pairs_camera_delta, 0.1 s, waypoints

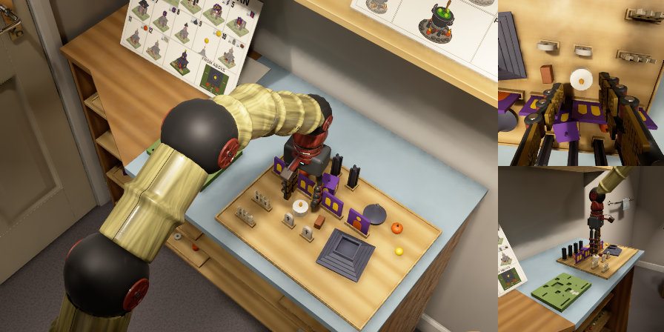R 125 66 1490, 0 60 80, -85 -42 32, 50. Base. Camera 1305, 0 -61 -80

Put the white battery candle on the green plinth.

position x=-1 y=+6 z=+6 rotation rx=-0.1 ry=+0.4 rz=-0.3 | base forward=-1 left=+0 turn_left=+0.0
